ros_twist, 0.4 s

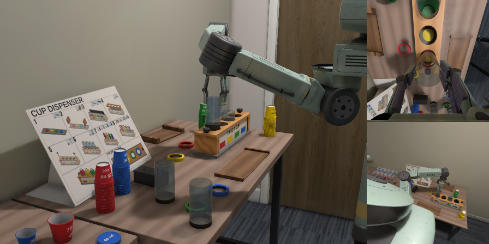R 649 -144 200, 1 10 -99, -100 4 -1, 55. Base. Camera 125 1189 507, 42 -87 -26, -90 -44 -1

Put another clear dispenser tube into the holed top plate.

twist: {linear: {x: 0.001, y: -0.003, z: -0.017}, angular: {x: 0.00, y: 0.00, z: 0.00}}
gripper: {position: 0.045}
cmd_vel: {linear: {x: 0.000, y: 0.000}, angular: {z: 0.000}}
